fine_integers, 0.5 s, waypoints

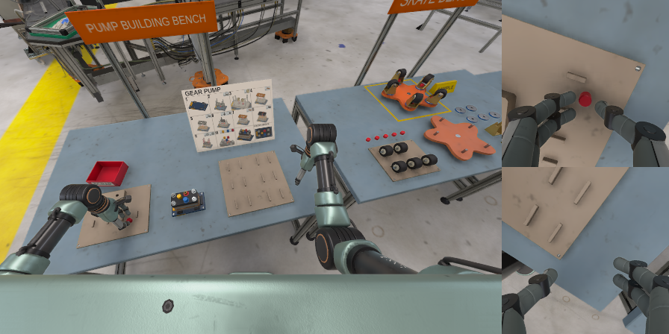R 523 -212 122, 0 0 -100, 81 -59 0, 69, tips 0 -44 146, 12 43 147, -12 43 146. L 369 504 36, 4 2 -100, -87 -48 -4, 23, tips 0 21 146, 12 -20 147, -12 -19 146. Base. Head 0 56. Camera 124 2 777, 55 0 -83, 0 -100 0
52297,-21239,12183,-27959,-14294,-77,6927,0,-4384,14583,1151,4255,14653,-1151,4251,14639,36892,50410,3609,-26771,15778,-356,2275,0,2053,14569,1152,-1958,14656,-1151,-1907,14638,0,0,0,-12,9808

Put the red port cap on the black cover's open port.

52293,-21228,12160,-27949,-14290,-78,6931,0,-4381,14589,1152,4292,14654,-1152,4289,14640,36877,50343,1800,-26769,15784,-347,2270,0,1995,14555,1151,-1911,14647,-1152,-1907,14665,-3,-8,-4,16,9808
